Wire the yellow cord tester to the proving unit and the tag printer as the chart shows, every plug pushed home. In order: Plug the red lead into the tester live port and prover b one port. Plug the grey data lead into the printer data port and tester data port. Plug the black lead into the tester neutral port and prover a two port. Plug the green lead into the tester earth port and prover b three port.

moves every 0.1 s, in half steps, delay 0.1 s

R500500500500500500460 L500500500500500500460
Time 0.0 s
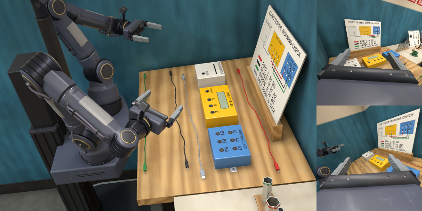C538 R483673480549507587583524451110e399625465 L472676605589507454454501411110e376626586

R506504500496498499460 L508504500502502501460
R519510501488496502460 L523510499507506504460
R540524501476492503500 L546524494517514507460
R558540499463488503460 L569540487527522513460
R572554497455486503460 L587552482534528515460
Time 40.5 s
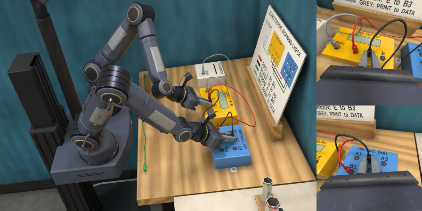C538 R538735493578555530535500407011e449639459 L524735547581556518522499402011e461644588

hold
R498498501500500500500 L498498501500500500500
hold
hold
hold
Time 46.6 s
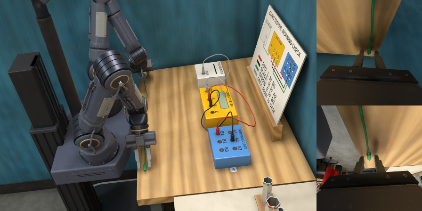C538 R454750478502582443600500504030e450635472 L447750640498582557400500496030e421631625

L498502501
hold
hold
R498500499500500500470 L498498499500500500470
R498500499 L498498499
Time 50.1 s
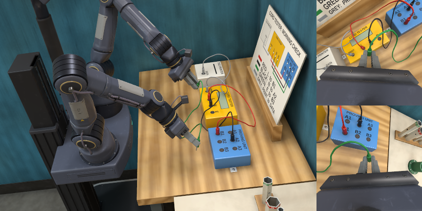C538 R508726481563576485519467408011e420628461 L513714549556582487452520415011e432629610

R578478502532526476500 L555496431474480476500
R566486505530526476500 L537522456476480476500e533510448
R550498506527526477500 L521546479479480479500
R530516503520524477500 L509564495478482482500
R515526502516520476500 L502566499478484484500
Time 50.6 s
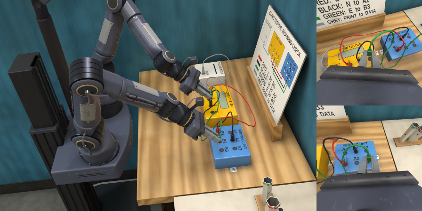C538 R526725481575565488490492401011e434632460 L524720536574565483472507404011e444632595

R504526501511514480500 L498552501483488486500
R501518502508508485500 L500532500488492489500
L498514501
R498502501
hold
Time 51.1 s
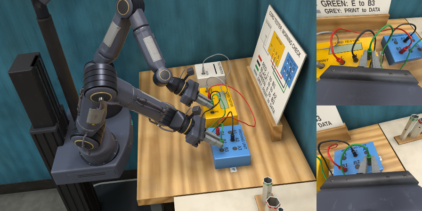C538 R527729481581557486483500401011e440635457 L524728536580557482478500402011e451637592

hold
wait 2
R499496502
R497496503 L499498502
hold
hold
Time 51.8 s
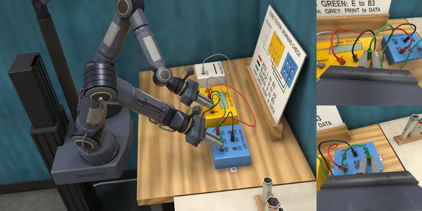C538 R527729481581558486483500401011e440635457 L524728536580557482478500402011e451637593

hold
R501502502 L496504501
R501506502501502498500 L496508501498500499500
R501510502 L498512501
R499512502 L499512502
R496514501 L498514501
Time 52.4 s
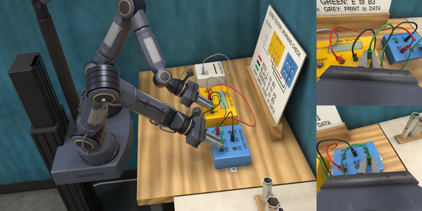C538 R527731481581557486482500402011e442636457 L524730536580557482478499402011e453638593

R496516501 L498516501
R499518502 L498518501
R499522502 L496522501
R498522501 L496526501
R498524501 L496526501
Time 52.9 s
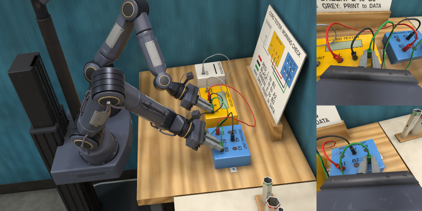C538 R527734481582555485482500402011e446639456 L524734536581555482478499402011e456640592

R498522501 L498524501501500504500
R498514501
R498508501 L496510501
R499502502 L496504501
L496502501
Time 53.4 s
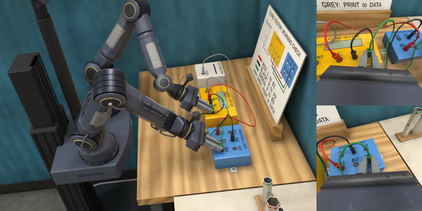C538 R527735481582556485482500402011e447640456 L524735536581555482479500402011e458641591

hold
hold
R498498501500500500500 L498498501500500500500
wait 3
R498498501500500500519 L498498501500500500519
hold
hold
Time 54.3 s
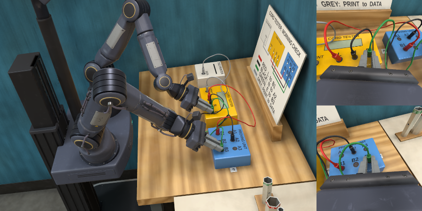C538 R527735481581557485482500402011e446639456 L524735536581556482479500402011e457641591

hold
hold
hold
R494498502 L494498502
R489492503 L489494503
R478484504 L477484507501500502500
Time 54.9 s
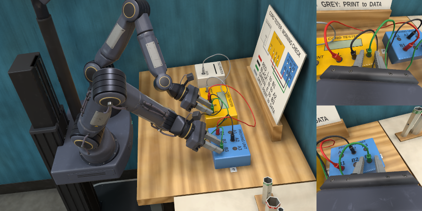C538 R527735481581557485482500402030e446639456 L524735536581556482479500402030e457641591

R464470507500502500500 L464472511501498502500
R454460506500506500500 L454460514
R451452496500508500500 L450454521500496500500
R450450480501510502500 L450450534500494500500
R454446458501514502500 L450446549500494500500
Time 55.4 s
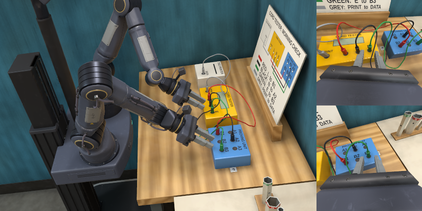C538 R518727482581556483479500402030e435633458 L515727539581557483480500402030e447634595

R455444440500516500500 L452444563500492500500
R458444429498518501500 L454444568501492502500
R461450434498516501500 L458450563501492502500
R472462450500512500500 L469462549500494500500
R483478470500506500500 L482478530500496500500
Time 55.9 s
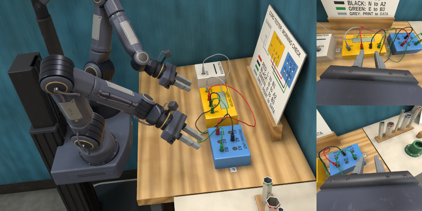C538 R507713467577557472466500406030e409627461 L503713554581557489486499401030e424626608

R493488485501504502500
R497496497
hold
hold
hold
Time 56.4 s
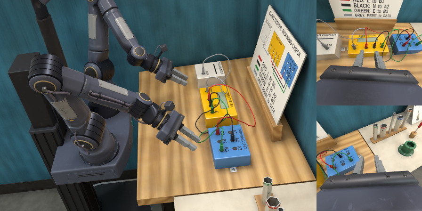C538 R505710463576558470463500407030e403626462 L501711558581557490488499401030e419626612

hold
hold
hold
hold
hold
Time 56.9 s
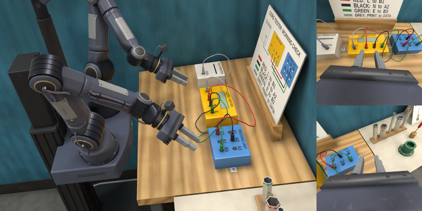C538 R505710463576558470463500407030e403626462 L501711558581557490488500401030e419626611

hold
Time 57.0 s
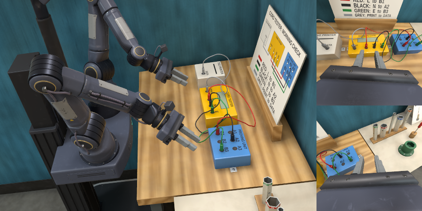C538 R505710463576558470463500407030e403626462 L501711558581557490488500401030e419626611

hold
hold
hold
hold
hold
hold
hold
R498498501
done
